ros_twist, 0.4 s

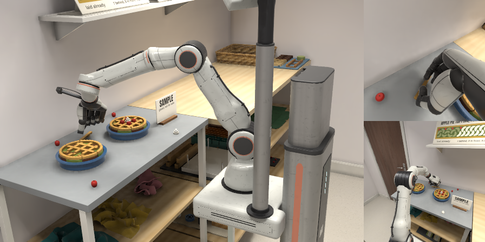R 763 92 895, 23 12 -97, 47 -88 0, 8, tips 24 46 154, 25 88 156, 9 62 105, -14 57 94, -30 55 84. Base. Camera -468 1327 1564, 48 -80 -35, -86 -50 -4

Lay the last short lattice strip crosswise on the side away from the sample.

twist: {linear: {x: -0.030, y: -0.015, z: 0.000}, angular: {x: -0.09, y: 0.12, z: 0.70}}
gripper: {position: 0.008}
thumb: {thumb_x: 0.000, thumb_y: 0.000, thumb_z: 0.000}
index: {index_x: 0.000, index_y: 0.000, index_z: 0.000}
middle: {middle_x: 0.000, middle_y: 0.000, middle_z: 0.000}
ring: {ring_x: 0.000, ring_y: 0.000, ring_z: 0.000}
little: {little_x: 0.000, little_y: 0.000, little_z: 0.000}
cmd_vel: {linear: {x: 0.000, y: 0.000}, angular: {z: 0.000}}
